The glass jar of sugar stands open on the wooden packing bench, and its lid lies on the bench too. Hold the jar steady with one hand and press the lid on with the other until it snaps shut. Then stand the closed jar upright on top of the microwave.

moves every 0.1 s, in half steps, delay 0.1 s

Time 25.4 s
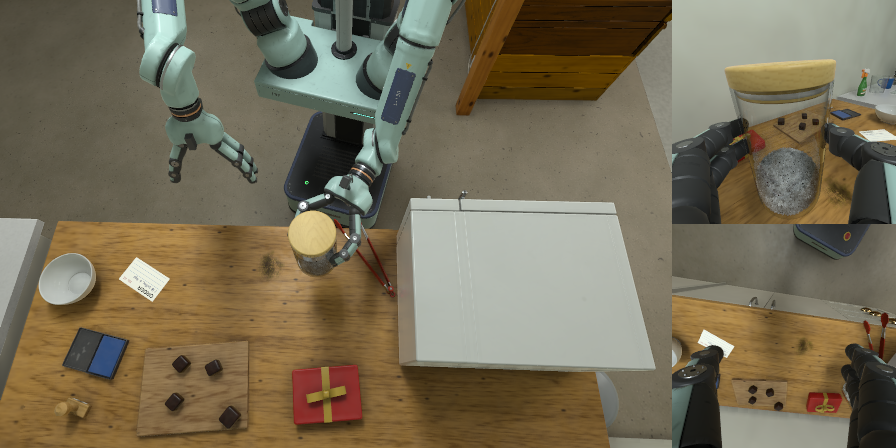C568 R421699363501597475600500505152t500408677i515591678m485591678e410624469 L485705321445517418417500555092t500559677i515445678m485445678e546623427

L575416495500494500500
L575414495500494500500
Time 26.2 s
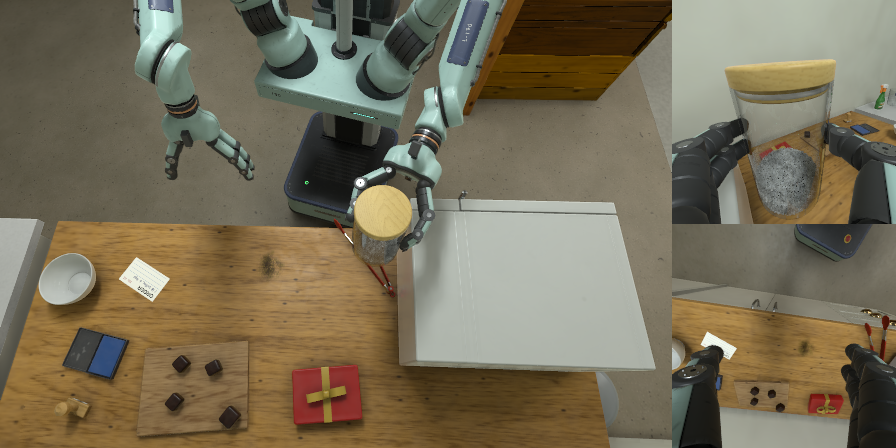C568 R419699365501597476600500505152t500408677i515591678m485591678e410624469 L518671318452517414413500548092t500559677i515445678m485445678e575618453

L607470492500494500500
L611488491500494502500
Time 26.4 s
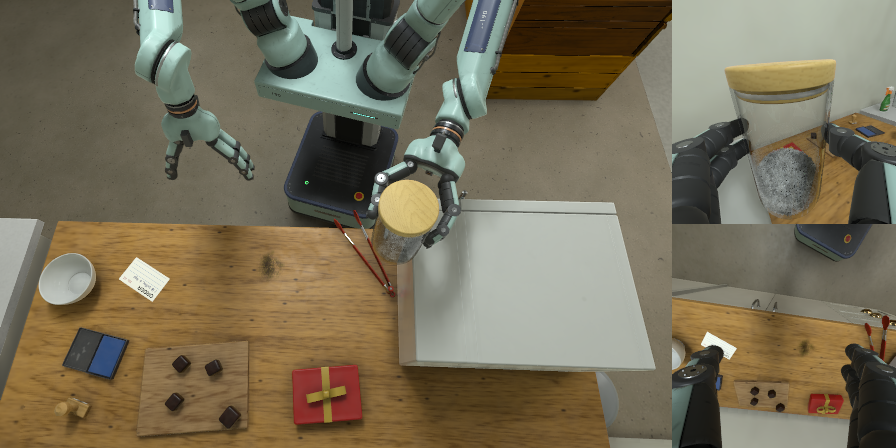C568 R419699365501597476600500505152t500408677i515591678m485591678e410624469 L528666317454518413411500547092t500559677i515445678m485445678e579618457

L609504490500494500500
L605514491500494500500
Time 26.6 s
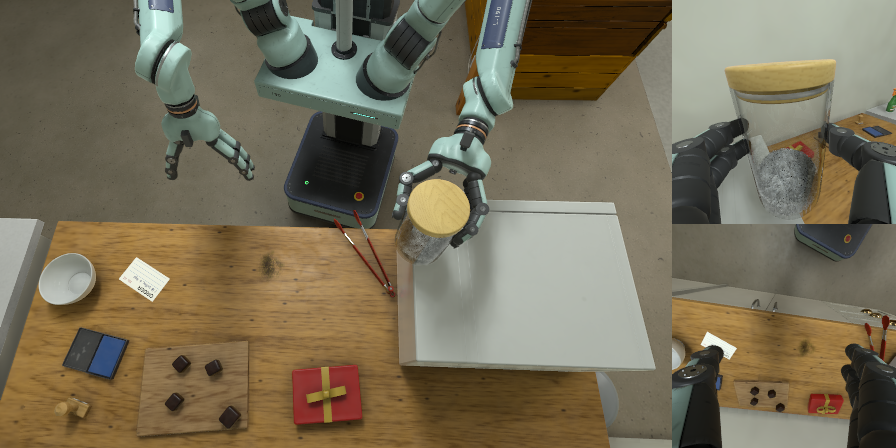C568 R419699365501597476600500505152t500408677i515591678m485591678e410624469 L540665316456517412410500545092t500559677i515445678m485445678e582618459

L594520493
L577530495498496500500
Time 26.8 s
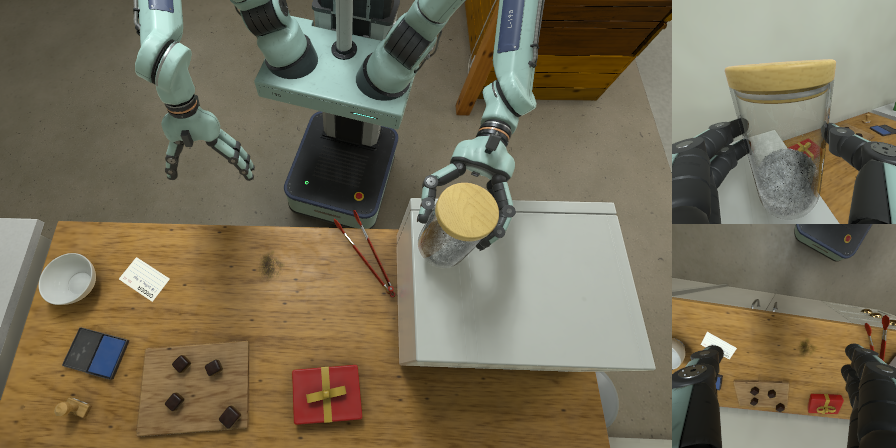C568 R419699365501597476600500505152t500408677i515591678m485591678e410624470 L552666315458518411410500543092t500559677i515445678m485445678e582619458

L554536496
L528534496500498500500
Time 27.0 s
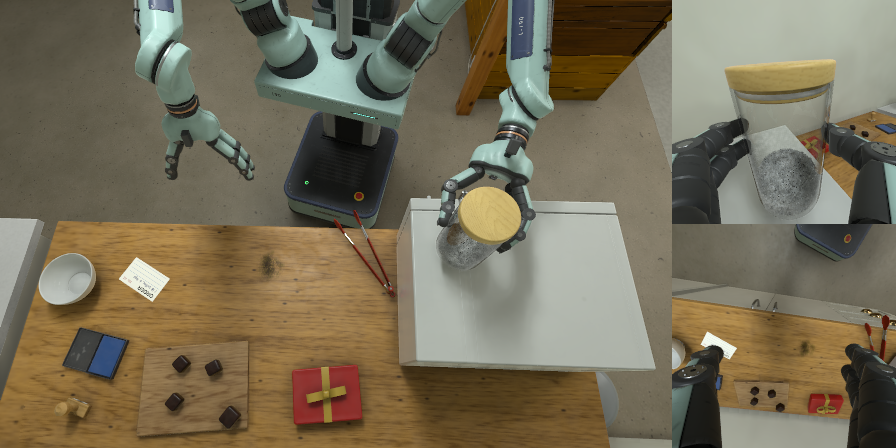C568 R419699365501597476600500505152t500408677i515591678m485591678e410624470 L561670314459517411409500542092t500559677i515445678m485445678e582619456

L511524498
hold
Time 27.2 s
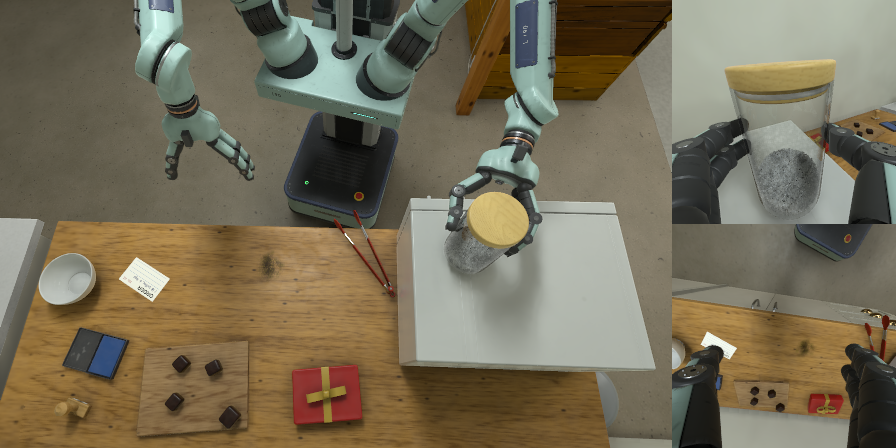C568 R419699365501597476600500505152t500408677i515591678m485591678e410624470 L564674314459517410409500541092t500559677i515445678m485445678e581619453

L500500502
hold
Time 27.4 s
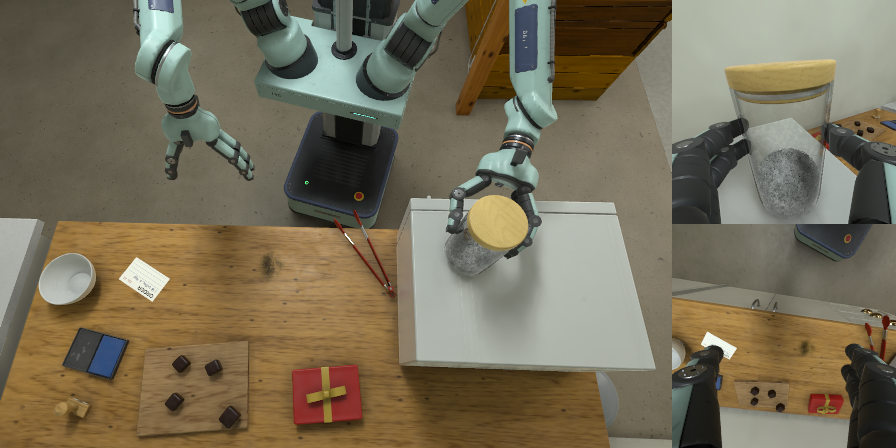C568 R419699365501597476600500505152t500408677i515591678m485591678e410624470 L565675314459517410409500541092t500559677i515445678m485445678e580619452

hold
hold
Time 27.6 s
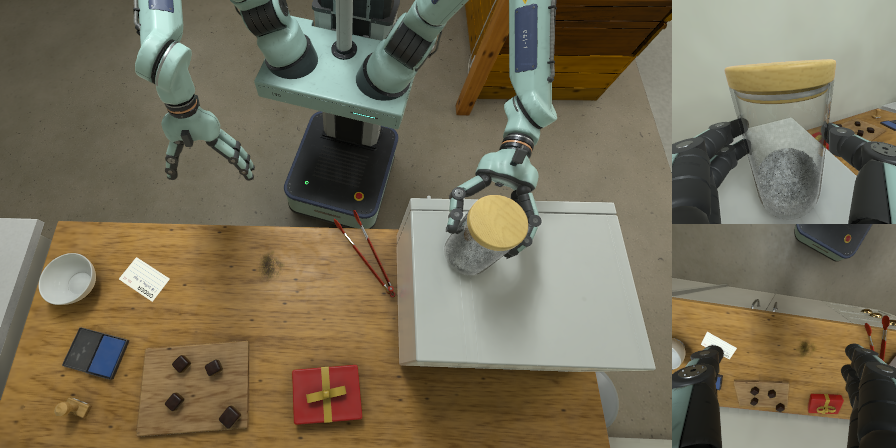C568 R419699365501597476600500505152t500408677i515591678m485591678e410624470 L565675314459517410409500541092t500559677i515445678m485445678e580619452

hold
L499498504
hold
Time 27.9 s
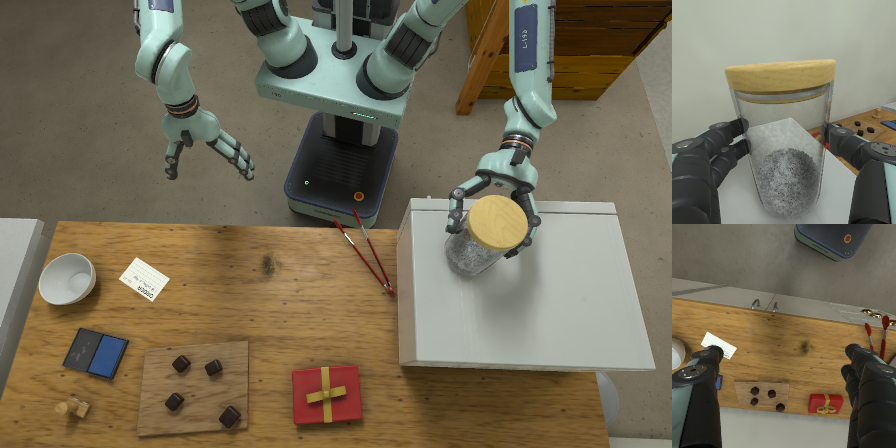C568 R419699365501597476600500505152t500408677i515591678m485591678e410624470 L565675314460517410409500541092t500559677i515445678m485445678e580619452

hold
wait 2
L500502502
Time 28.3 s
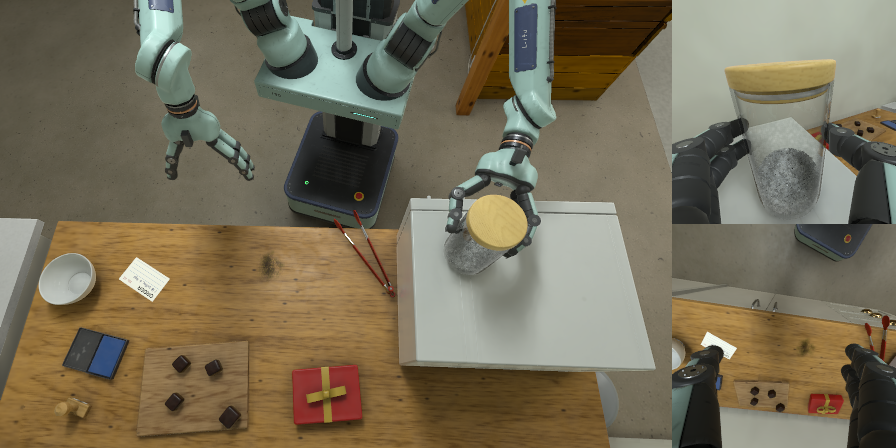C568 R419699365501597476600500505152t500408677i515591678m485591678e410624469 L565675314460517410409500541092t500559677i515445678m485445678e580619453

L500506502
L500510500
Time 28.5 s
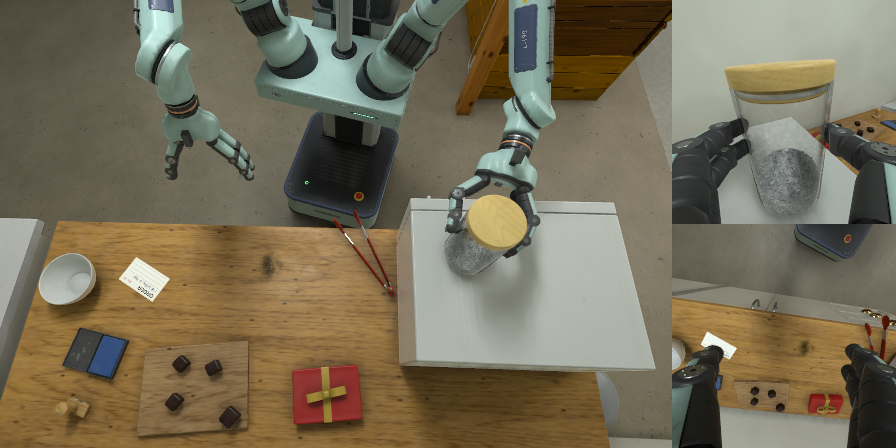C568 R419699365501597476600500505152t500408677i515591678m485591678e410624469 L565676314459517410409500541092t500559677i515445678m485445678e580619453

L500510500
L500508502
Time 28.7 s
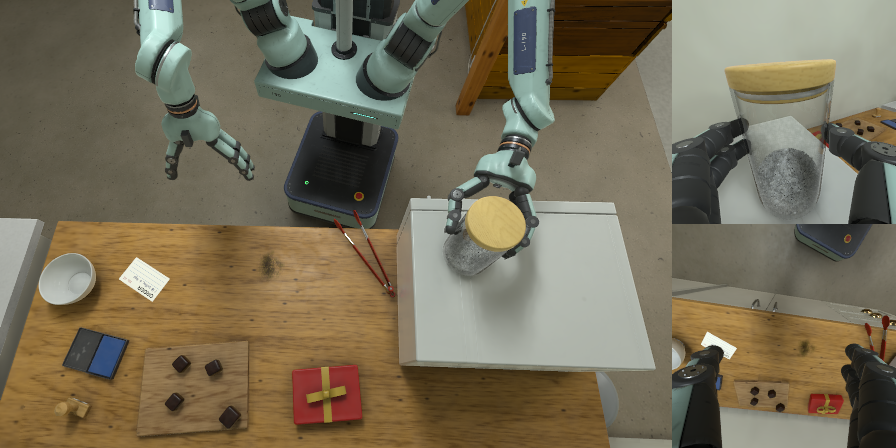C568 R419699365501597476600500505152t500408677i515591678m485591678e410624470 L565677314459517410409500541092t500559677i515445678m485445678e580619452

L502510502
L500498500
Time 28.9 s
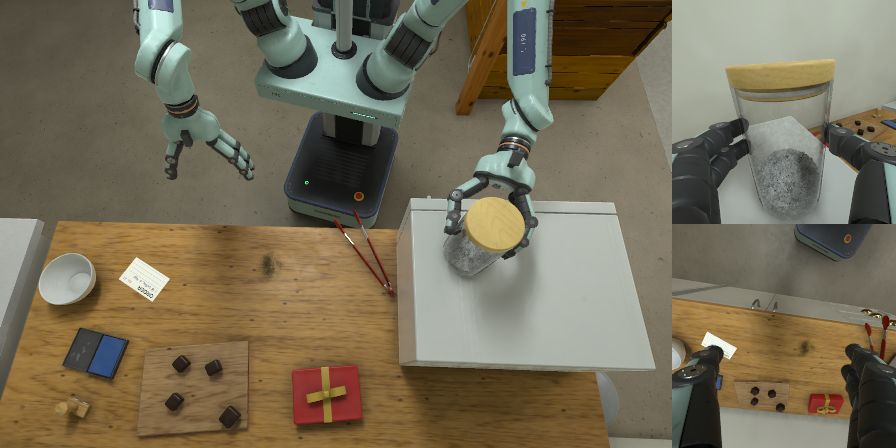C568 R419699365501597476600500505152t500408677i515591678m485591678e410624470 L564677314459517410409500541092t500559677i515445678m485445678e580619451

hold
L502498500
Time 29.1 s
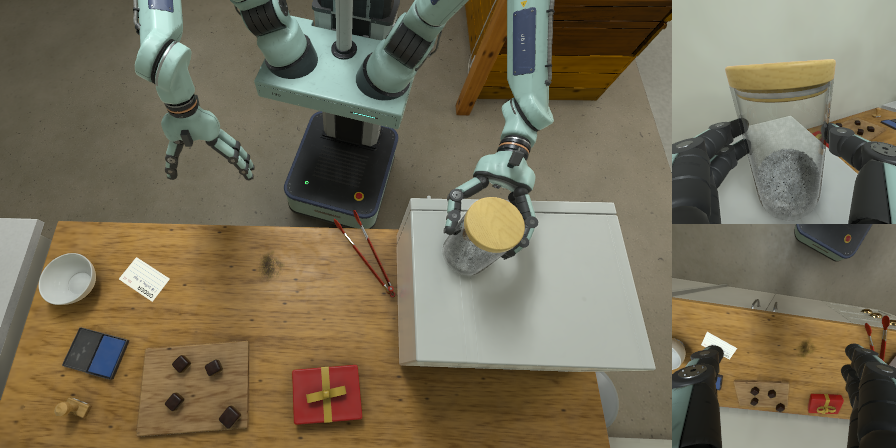C568 R419699365501597476600500505152t500408677i515591678m485591678e410624470 L564677314459517410409500541092t500559677i515445678m485445678e580619451

L502498502
hold
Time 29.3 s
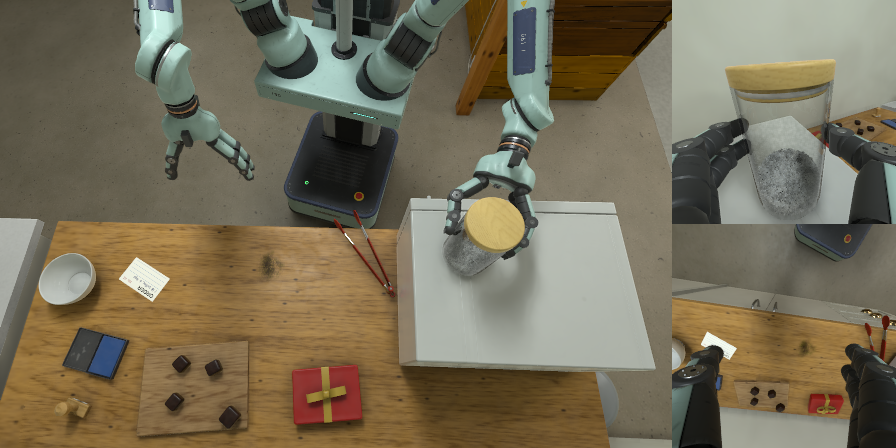C568 R419699365501597476600500505152t500408677i515591678m485591678e410624470 L564677314459517410409500541092t500559677i515445678m485445678e580619451

hold
L502502502t500477498i500519498m500520498
Lt500495500i500505500m500505500
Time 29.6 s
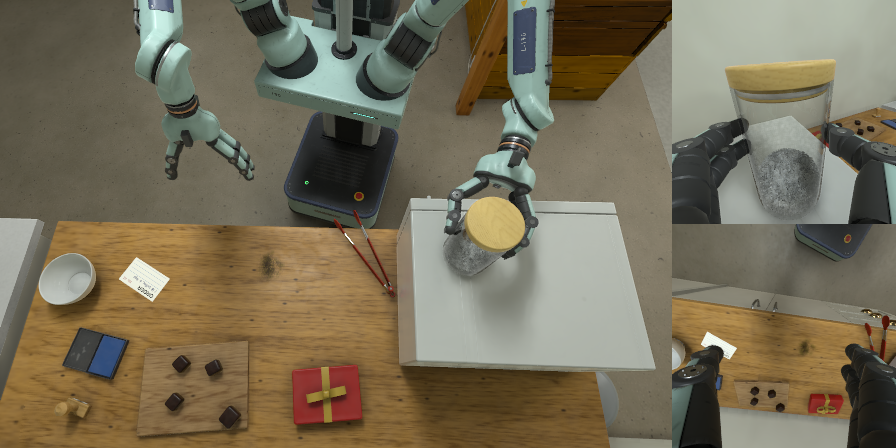C568 R419699365501597476600500505152t500408677i515591678m485591678e410624469 L564677314460517410409500541092t500559677i515445678m485445678e580619452

Lt500501500i500499500m500499500
L500502500
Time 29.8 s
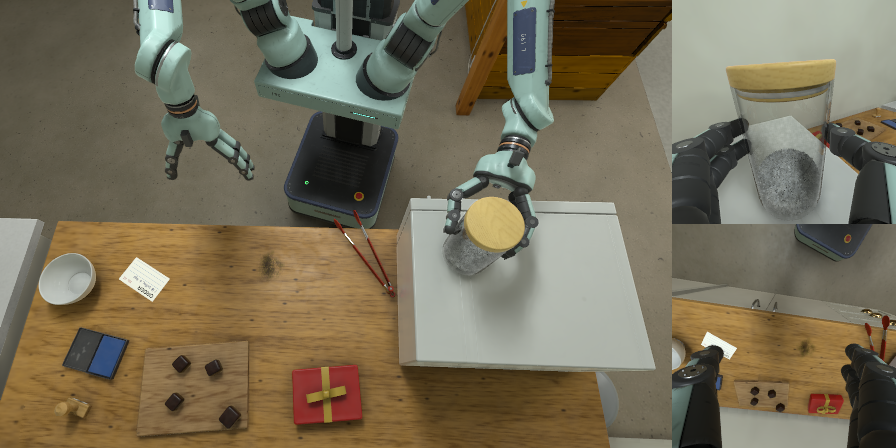C568 R419699365501597476600500505152t500408677i515591678m485591678e410624469 L564677314460517410409500541095t500562676i515444678m485444678e580619451

L500502500i500499500m500499500
Lt500499500i500499500m500499500
Lt500503500i500496500m500496500
L501500502t500506500i500491500m500491500
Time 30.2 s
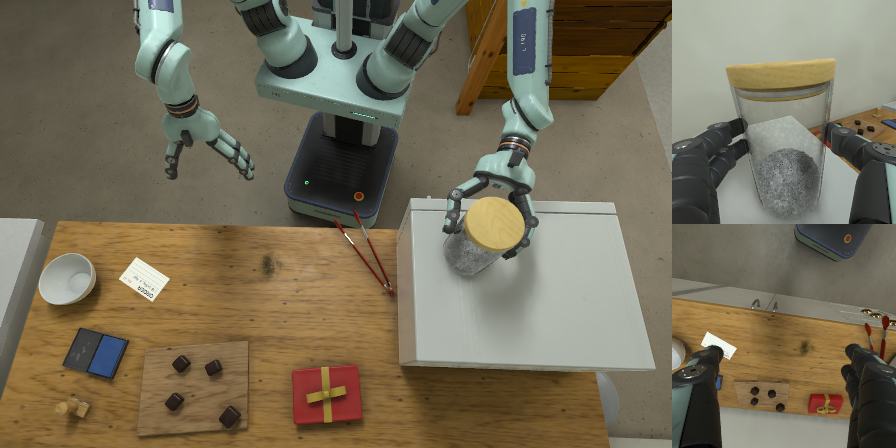C568 R419699365501597476600500505152t500408677i515591678m485591678e410624469 L564677314460517410409500541097t500562676i515443678m485442678e580619451

L507496514t500511500i500488500m500489500
L514488530t500510500i500488500m500489500
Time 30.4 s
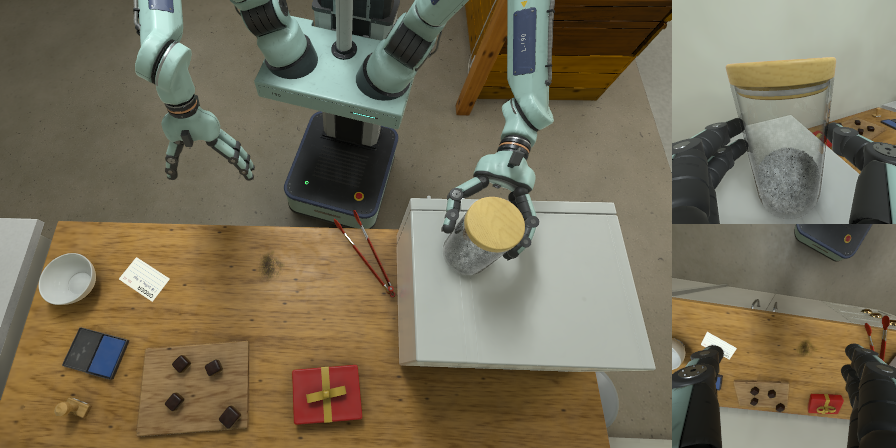C568 R419699365501597476600500505152t500408677i515591678m485591678e410624469 L565678314460517410409500541106t500566676i515438678m485437678e580619451

L523480551t500511500i500489500m500489500
L528474566t500510500i500490500m500489500
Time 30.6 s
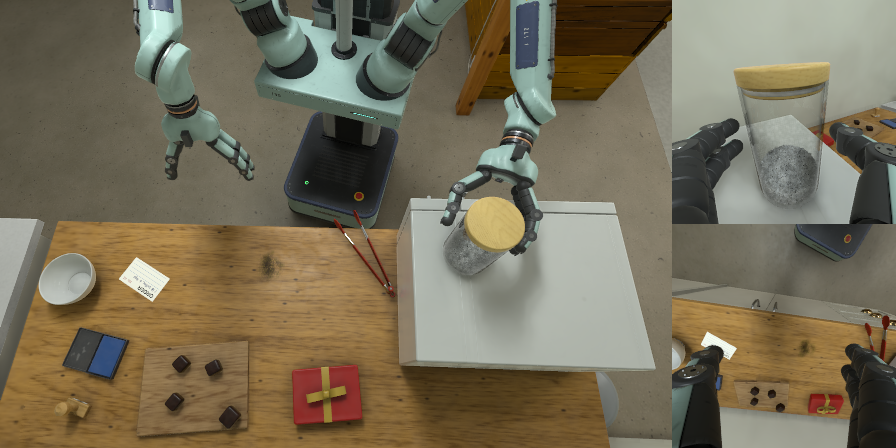C568 R419699365501597476600500505152t500408677i515591678m485591678e410624469 L567676318460517410409500541120t500573677i515430678m485431678e582619455

L532472575t500510500i500489500m500489500
L534472576t500507501i500489500m500489500
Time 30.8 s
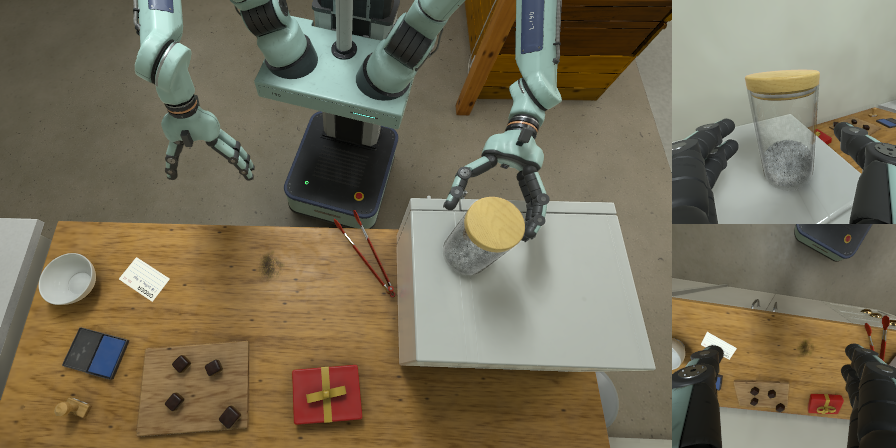C568 R419699365501597476600500505152t500408677i515591678m485591678e410624469 L570673326460517410409500541133t500580677i515424679m485424678e586619464

L530476566t500509501i500489500m500489500
L524478555t500505501i500491500m500491500
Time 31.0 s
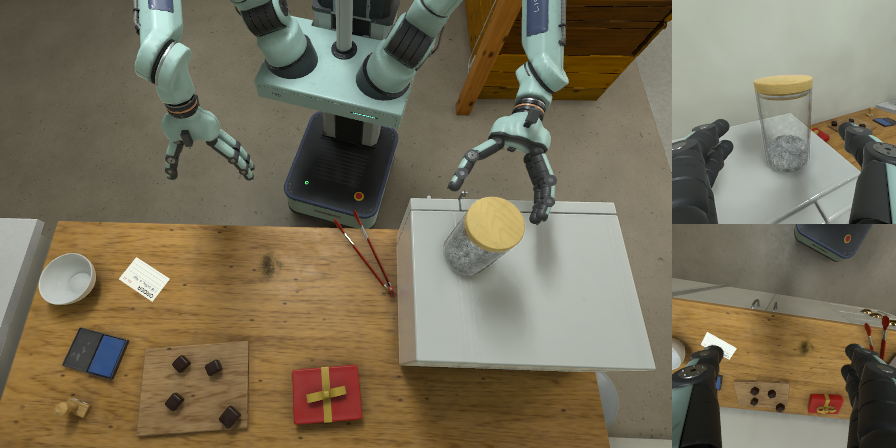C568 R419699365501597476600500505152t500408677i515591678m485591678e410624469 L574670334460517410409500541145t500584677i515416678m485416678e590621474

L519484541t500506500
L514488530t500503499
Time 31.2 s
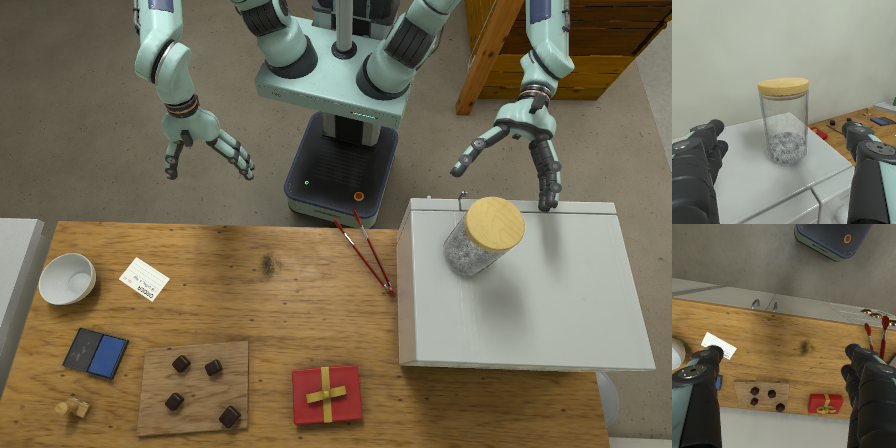C568 R419699365501597476600500505152t500408677i515591678m485591678e410624469 L576668339460517410409500541152t500589678i515410678m485410678e593622482

hold
L501498504
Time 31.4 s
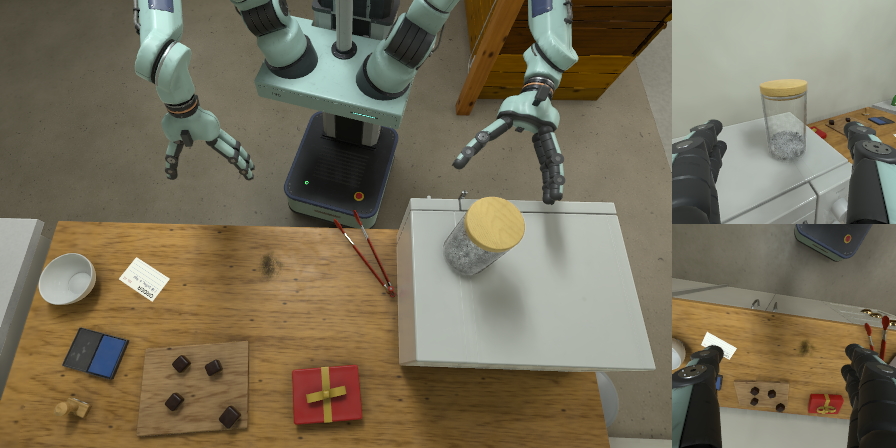C568 R419699365501597476600500505152t500408677i515591678m485591678e410624469 L577667342460517410409500541152t500591677i515409678m485409678e594623486

hold
L500500500
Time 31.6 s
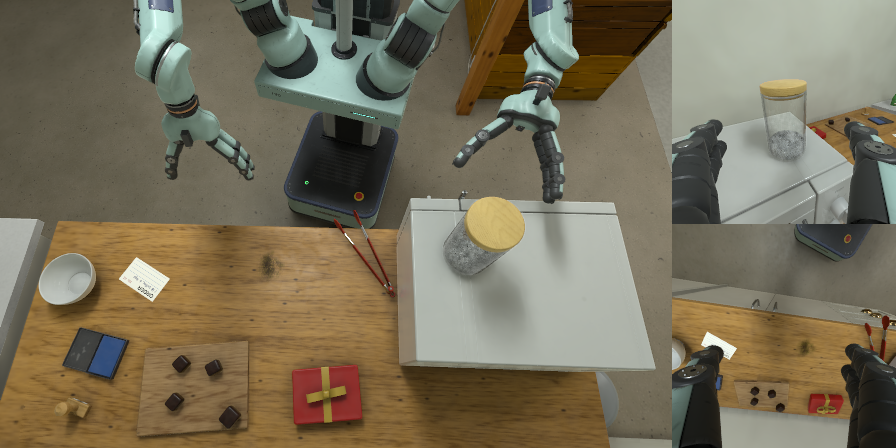C568 R419699365501597476600500505152t500408677i515591678m485591678e410624470 L577667342460517410409500541152t500592677i515409678m485409678e594623487

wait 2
L500500498
hold
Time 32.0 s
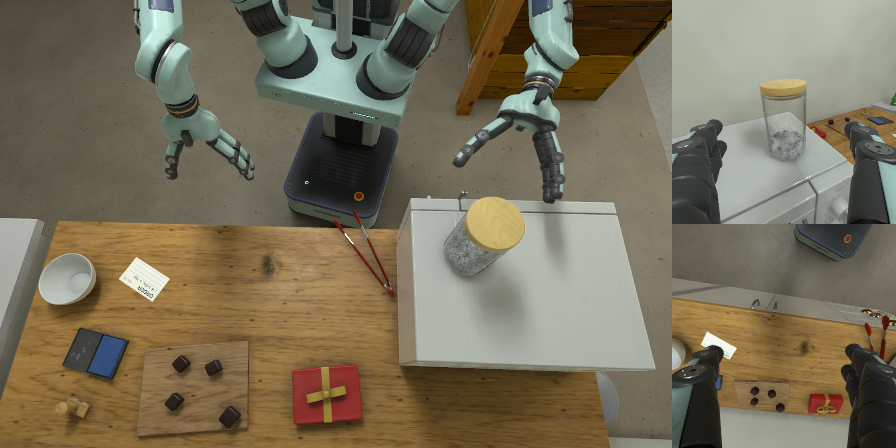C568 R419699365501597476600500505152t500408677i515591678m485591678e410624470 L577667342459517410409500541152t500592676i515409678m485409678e594623487

hold
L500500500
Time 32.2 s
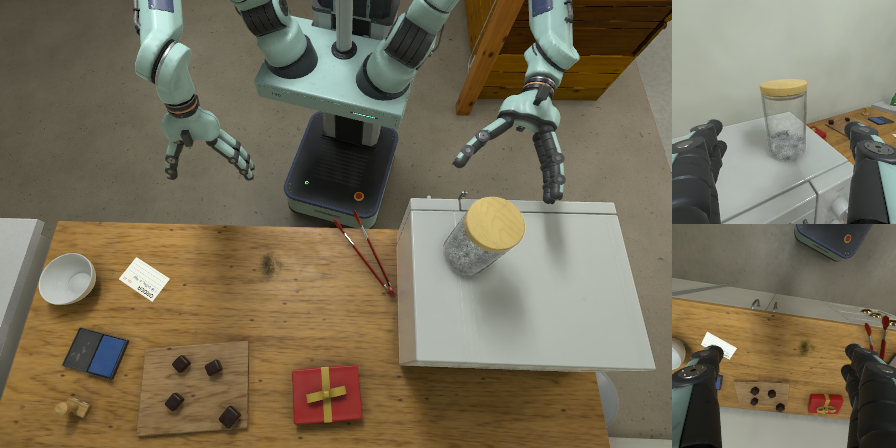C568 R419699365501597476600500505152t500408677i515591678m485591678e410624470 L577667342459517410409500541152t500592676i515409678m485409678e594623486

hold
hold
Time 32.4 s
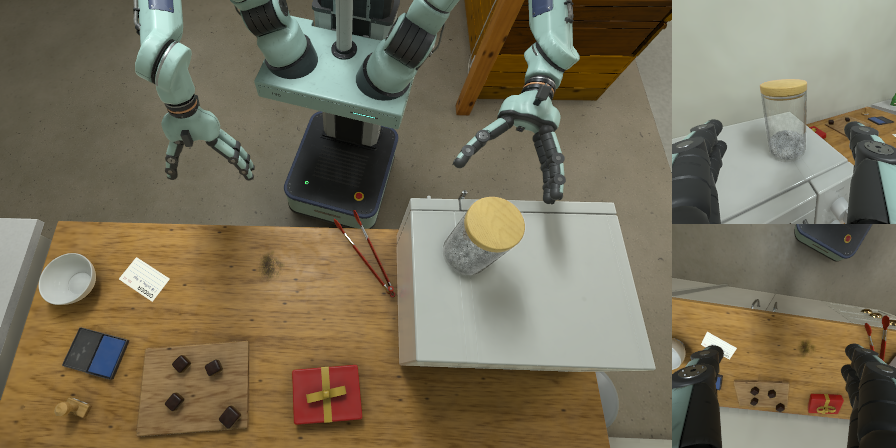C568 R419699365501597476600500505152t500408677i515591678m485591678e410624470 L577667342459517410409500541152t500592676i515409678m485409678e594623486

hold
hold
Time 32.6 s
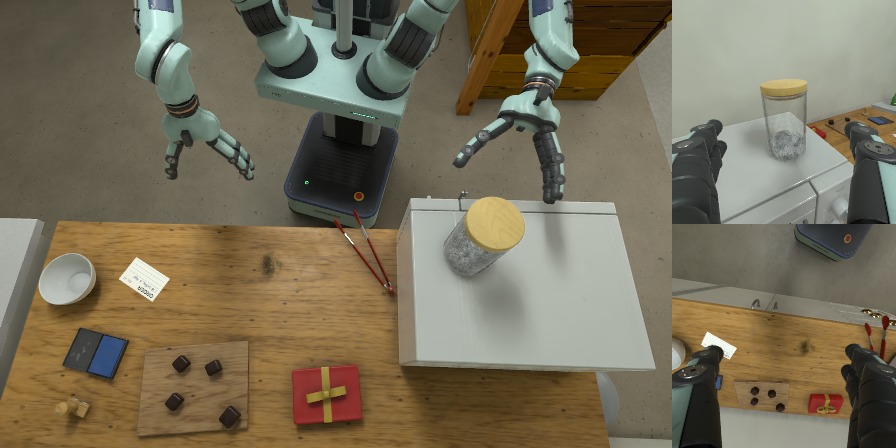C568 R419699365501597476600500505152t500408677i515591678m485591678e410624470 L577667342459517410409500541152t500592676i515409678m485409678e594623486

hold
hold
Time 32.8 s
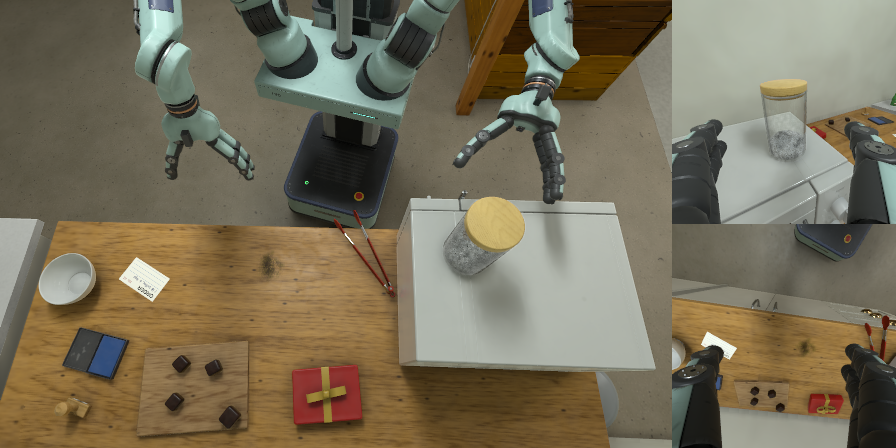C568 R419699365501597476600500505152t500408677i515591678m485591678e410624469 L577667342459517410409500541152t500592676i515409678m485409678e594623486

done
